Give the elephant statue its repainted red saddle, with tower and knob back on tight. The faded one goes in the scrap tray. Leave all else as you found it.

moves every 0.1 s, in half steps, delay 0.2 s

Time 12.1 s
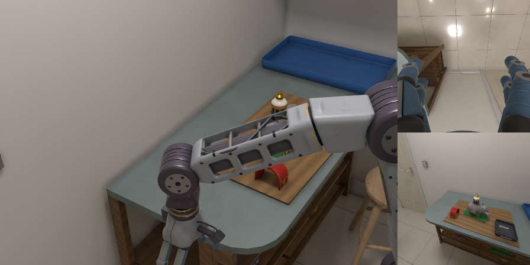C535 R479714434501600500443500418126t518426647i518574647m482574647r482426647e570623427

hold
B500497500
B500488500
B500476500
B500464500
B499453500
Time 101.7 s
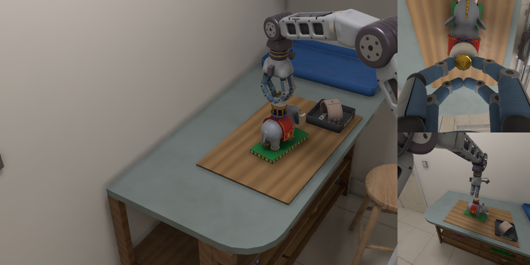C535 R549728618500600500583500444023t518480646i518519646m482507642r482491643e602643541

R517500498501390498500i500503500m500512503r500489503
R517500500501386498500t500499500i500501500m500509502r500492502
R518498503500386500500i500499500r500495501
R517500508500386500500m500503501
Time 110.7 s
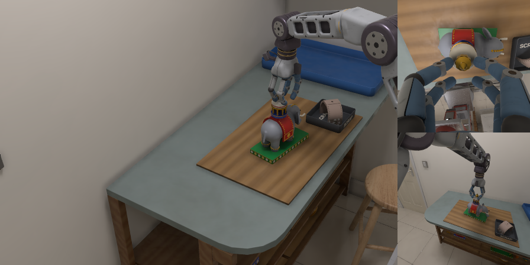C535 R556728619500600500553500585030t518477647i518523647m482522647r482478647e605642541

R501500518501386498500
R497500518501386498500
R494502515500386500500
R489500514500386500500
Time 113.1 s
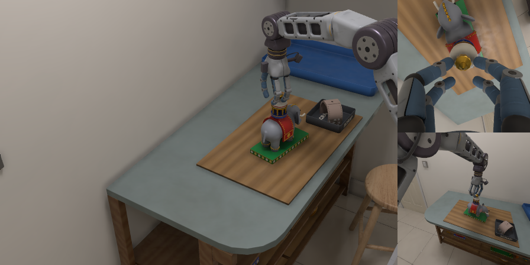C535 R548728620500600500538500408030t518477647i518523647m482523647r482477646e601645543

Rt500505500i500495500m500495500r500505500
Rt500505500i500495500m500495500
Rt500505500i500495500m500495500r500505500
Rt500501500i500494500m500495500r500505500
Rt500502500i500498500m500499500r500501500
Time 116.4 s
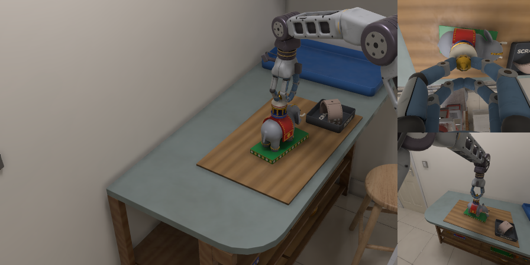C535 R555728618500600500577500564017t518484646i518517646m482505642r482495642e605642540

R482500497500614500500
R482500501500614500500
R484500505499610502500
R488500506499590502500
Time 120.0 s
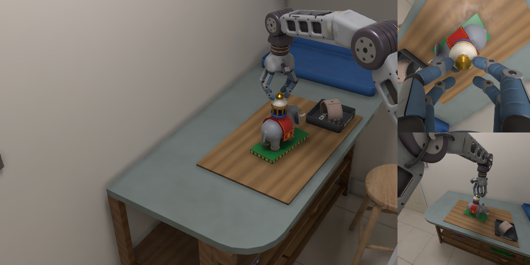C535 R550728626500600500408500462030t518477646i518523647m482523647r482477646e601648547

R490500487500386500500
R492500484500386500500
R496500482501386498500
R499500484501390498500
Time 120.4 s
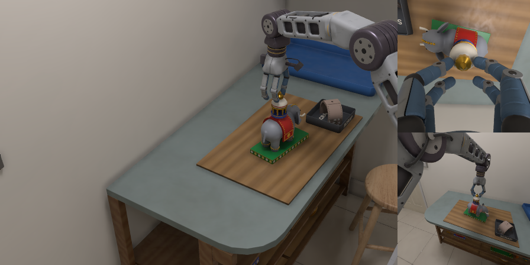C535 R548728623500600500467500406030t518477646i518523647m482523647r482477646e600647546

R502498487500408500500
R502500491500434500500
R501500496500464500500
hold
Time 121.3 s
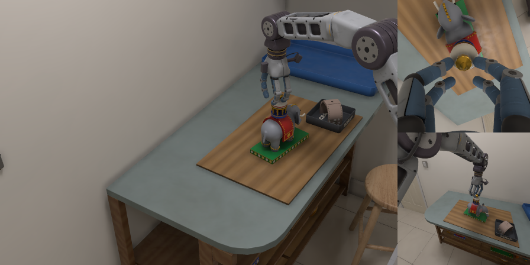C535 R548728620500600500538500408029t518478646i518523647m482523647r482478646e600645543

Rt500505500i500495500m500495500r500505500
R500500500t500499500i500499500m500495500r500505500
Rt500504498i500495498m500495498r500505498
R500500500t500512495i500484493m500486494r500514494
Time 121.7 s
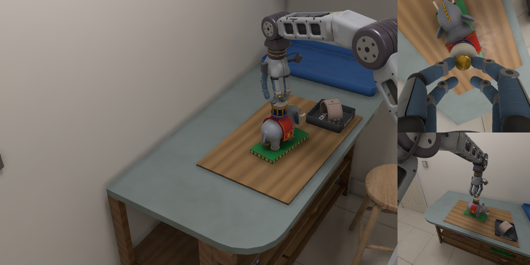C535 R548728620500600500538500408022t518481647i518519647m482517647r482484647e600645543

Rt500519492i500474488m500478489r500522489
R499500502500512500500t500520491i500473487m500479489r500521489
R499498504502534501500t500520492i500472488m500485493r500515493
R498498509502564501500
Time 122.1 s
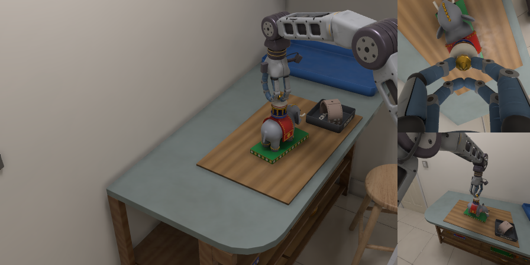C535 R548729620500600500535500406019t518482646i518517646m482506642r482495642e600645543

R499498514499592502500
R501500516499608502500
R505500516500612500500
R508500516500614500500
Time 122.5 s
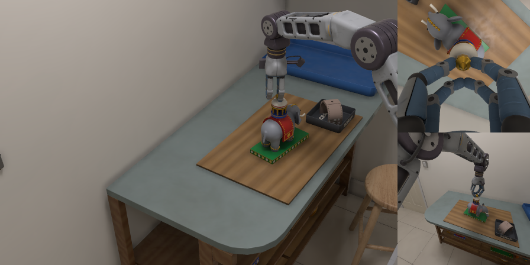C535 R548728623500600500475500403018t518482646i518517646m482506642r482495642e600647545

R510500513500614500500
R514500511499614502500
R515500506499614502500
R518500503500614500500
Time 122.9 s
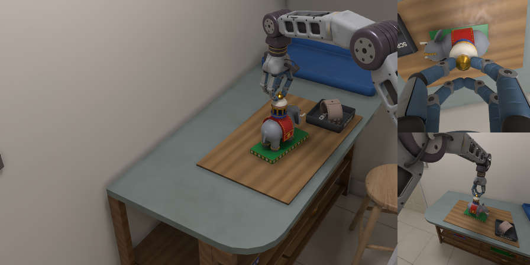C535 R550728626500600500411500454018t518483646i518517646m482506642r482495642e601648547

R517500500500614500500
R517500498499614502500
R515500494499612502500
R513500490500612500500
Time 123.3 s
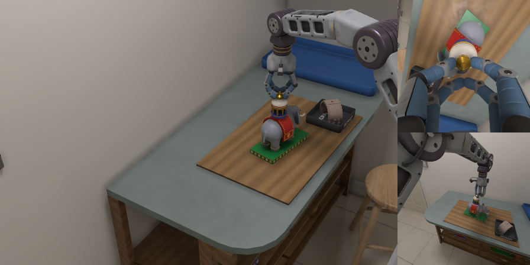C535 R554728626500600500406500535018t518483646i518517646m482506642r482495642e603646546

R512500487500614500500
R509500484500614500500
R505500484499614502500
R502500481499614502500
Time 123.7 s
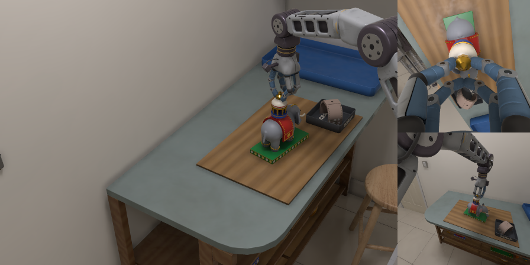C535 R556729623500600500463500593018t518483646i518517646m482506642r482495642e604644544

R499500482500614500500
R495500484500614500500
R492500484499614502500
R488500486499614502500
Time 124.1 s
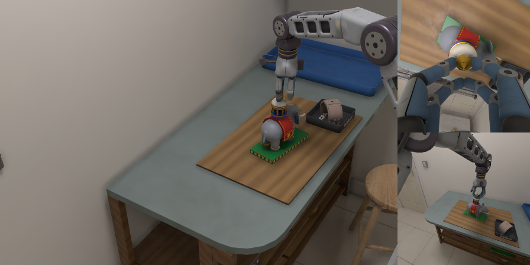C535 R556729620500600500545500590018t518483646i518517647m482506642r482495642e605642541

R486500489500614500500
R483500492500614500500
R484500495499612502500
R483500500499612502500
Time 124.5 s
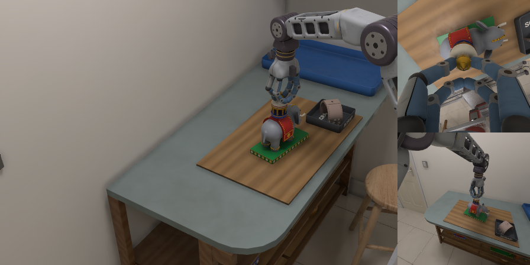C535 R553729617500600500596500527018t518483646i518517647m482506642r482495642e604642540

R482500504500614500500
R485500506500602500500
R488500506500580500500i500472486r500514492
R495500504500550500500
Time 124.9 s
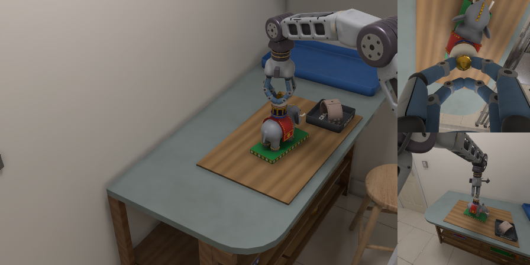C535 R550729618500600500586500449018t518483646i518517647m482506642r482495642e602643541

R499500502500522500500
R500500500
hold
hold
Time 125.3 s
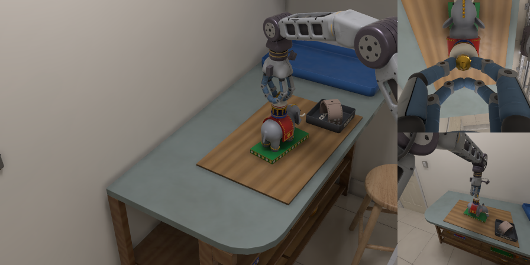C535 R549729618500600500573500431018t518483646i518517646m482506642r482495642e601644542

R500500500t500510496i500485494m500492496r500507496
Rt499500500i500499500m500499500r500501500
R500500500500496500500t500499500i500501500m500501500r500499500
R501500498500492500500
R502500497500480500500t500499500m500501500
R505500496500462500500i500501500r500499500
R508500496500434500500t500495499i500505499m500505500r500495500
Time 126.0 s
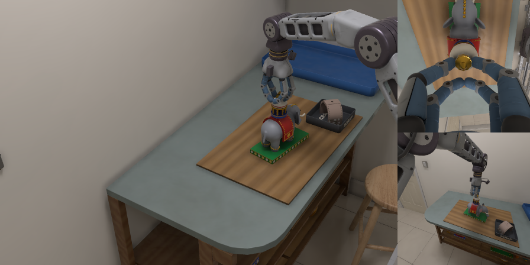C535 R549729618500600500576500434022t518481647i518519647m482507643r482493643e602644542

R512500497500412500500t500495500i500505500m500511502r500489502
R515500496500400500500t500497500i500503500m500512503r500488503
R516500499500398500500t500501500m500510503r500490503
R516500502500398500500t500501500m500506502r500493502
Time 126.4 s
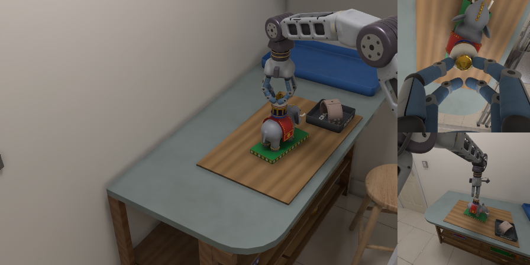C535 R551729617500600500598500481030t518476646i518523646m482514644r482487643e603642541

R516500505500398500500m500504501
R514500508500398500500
R510500510500398500500
R509500512501398498500
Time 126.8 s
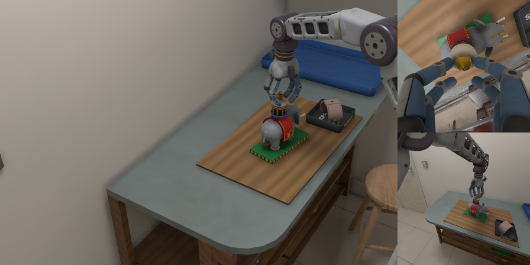C535 R554729618500600500584500554030t518477647i518523646m482522646r482478646e605642541

R508500513501398498500
R505500516500398500500
R502500517500400500500
R500500513500416500500
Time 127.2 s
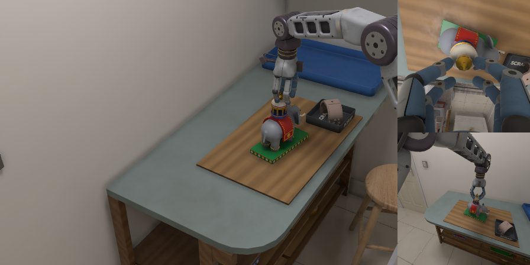C535 R556729620500600500525500597030t518477647i518523646m482523646r482478646e605643542

R498502509500438500500
R498500506500466500500
R499498502500488500500
hold
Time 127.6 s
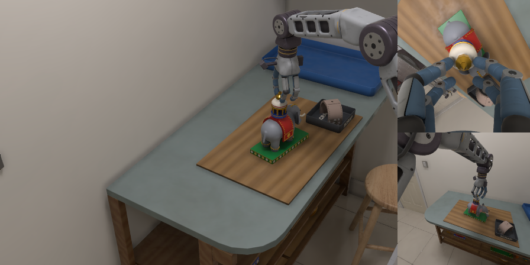C535 R556729623500600500471500596030t518477647i518523646m482523646r482478646e605644544

hold
Rt500502500i500499500m500499500r500500501
Rt500505500i500495500m500496500r500504500
Rr500504500
Rt500505500i500495500m500496500r500505500
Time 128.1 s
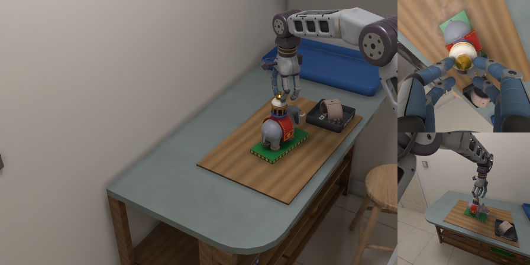C535 R556728623500600500469500595027t518479647i518522646m482522646r482478647e605644544

Rt500505500i500495500m500496500r500505500
Rt501500500i500499500m500496500
Rt500502499i500498499m500499500r500501500
Rt500510496i500486494m500489495r500511495
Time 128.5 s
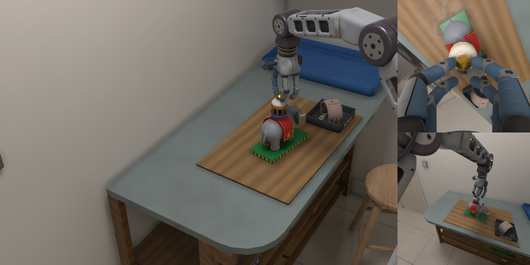C535 R556728623500600500469500595021t519482647i518519647m482516646r482484646e605644544

Rt500519492i500474488m500478489r500522489
Rt500523489i500468483m500472485r500528484
R500500500500504500500m500480489r500520489
R500500497500522500500t500523489i500468484
R502498494500546500500m500482491
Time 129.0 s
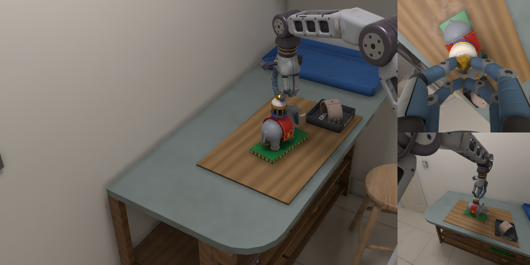C535 R556729623500600500469500595017t518484646i518517646m482505641r482495641e605644544

R501498488500572500500
R500500487500588500500
R498500486500596500500
R495500486500598500500
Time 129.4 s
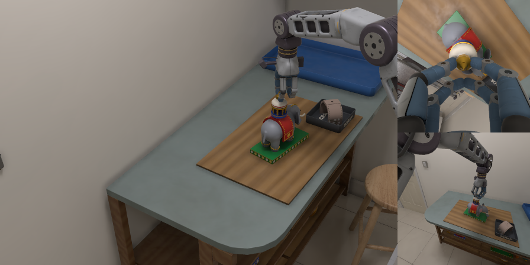C535 R556729621500600500508500600017t518484646i518517646m482505642r482495642e605643542

R492500487500598500500
R490500490500598500500
R489500492500598500500
R488500493500598500500
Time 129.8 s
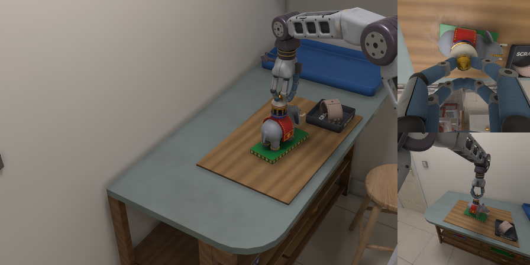C535 R555729618500600500572500570016t518484646i518517646m482505642r482495642e605642541

R486502495500598500500
R487502498500596500500
R487502500500592500500
R488502503500586500500
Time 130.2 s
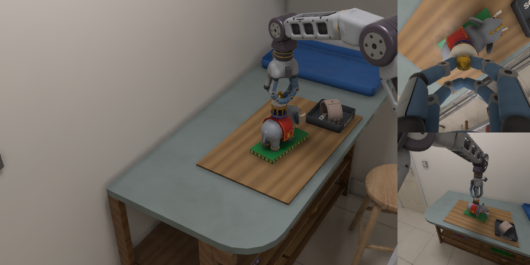C535 R552729617500600500600500505016t518484646i518517646m482505642r482495642e603642541

R489502504500574500500
R492502504499562502500
R495502504499548502500
R498502503500536500500
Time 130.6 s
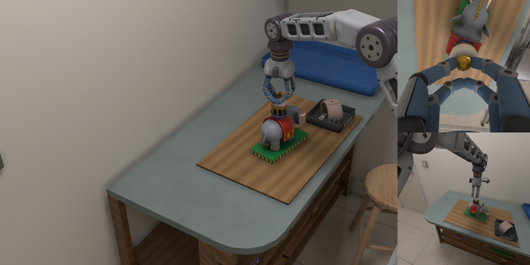C535 R550729618500600500586500449016t518484646i518517646m482505642r482495642e602644542

R499502502500522500500
R500502500500508500500
hold
hold
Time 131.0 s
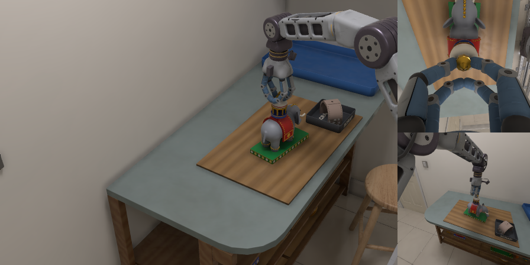C535 R549729618500600500572500431016t518484646i518516646m482505642r482495642e601644542

R500500500t500512496i500483494m500491496r500510496
Rt499500500i500499500m500499500r500501500
Rt500499500i500501500m500501500r500499500
R500500500
Rt501500499m500500499r500500499
R500496500t500499500i500500499m500501500r500499500
R501478498t500495499i500504499m500505500r500495500
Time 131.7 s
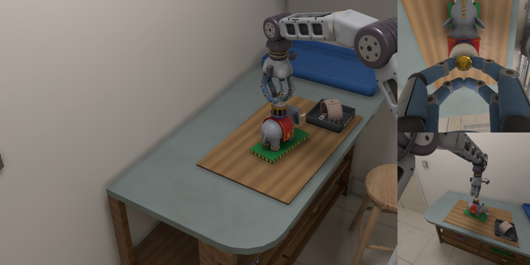C535 R549729618500600500573500431021t518482646i518519646m482507642r482493642e601644542

R502456497t500491500i500509500m500514503r500486503
R507438490500494500500t501488500i500513500m500519503r500482503
R514434481500490500500t500488500i500513500m500520503r500480503
R524438465500484500500t500489500i500512500m500518502r500482502
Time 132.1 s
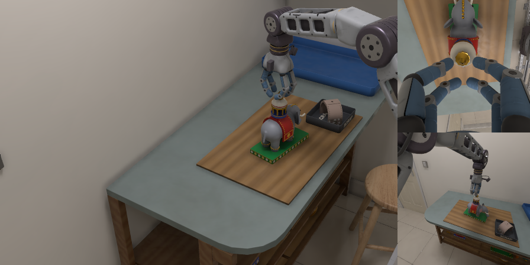C535 R549721618500600500574500432037t518473646i518526646m482518645r482482645e603642540

R533446452500480500500t500490500i500511500m500516501r500484501
R539454444500478500500t500490501i500510501m500513501r500487501
R540462443500478500500t500494500m500509500r500491500
R535472449498482499500t500497500
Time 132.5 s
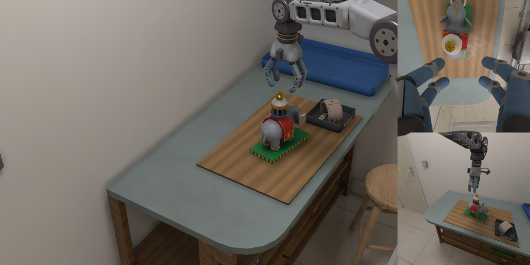C535 R556709608500600500582500443064t518460646i518540646m482538647r482462647e610634530

R527480460498486499500i500501500
R516490479500492500500
hold
hold
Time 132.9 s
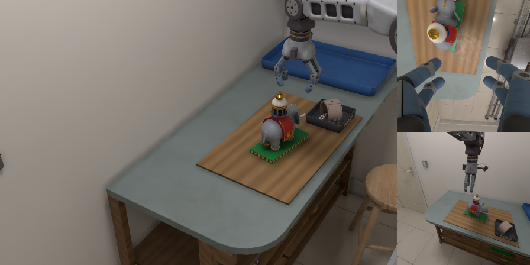C535 R562704600500600500588500452070t518457646i518543647m482543646r482457646e615629522

hold
hold
hold
hold
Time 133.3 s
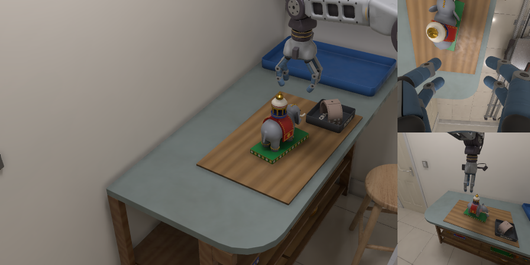C535 R562704600500600500588500452070t518457646i518543647m482543646r482457646e615629522

hold
hold
hold
hold
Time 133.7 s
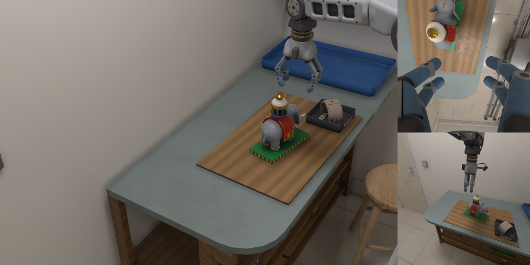C535 R562704600500600500588500452070t518457646i518543647m482543646r482457646e615629522

done
